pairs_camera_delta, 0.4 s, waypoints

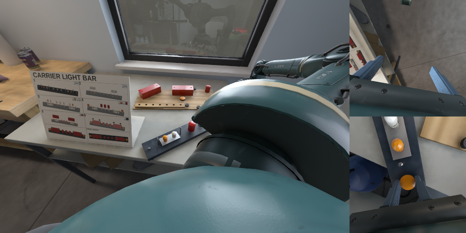R 373 -67 671, -18 75 64, -48 -63 61, 34. L -498 117 149, 0 70 72, -62 56 -55, 110. Base. Head -52 46. Camera 473, 0 -70 -72

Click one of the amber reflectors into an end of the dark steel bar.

R: position x=+0 y=+7 z=+7 rotation rx=+0.1 ry=+0.0 rz=+0.0 grip=-8 | L: position x=+0 y=+0 z=+0 | base forward=+0 left=+0 turn_left=+0.0
